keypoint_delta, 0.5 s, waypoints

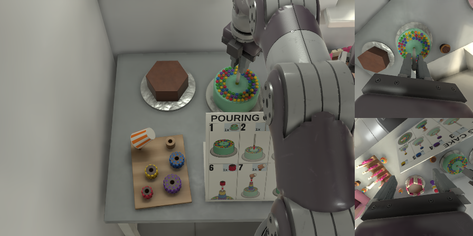R 342 697 445, 0 100 0, -95 0 32, 94. L 131 845 620, 0 100 0, 74 0 -67, 17. Base. Camera 1004, -3 87 48, 100 3 0

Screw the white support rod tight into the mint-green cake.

R500500500500500500500500500 L500500500504500518498500481 B500500500
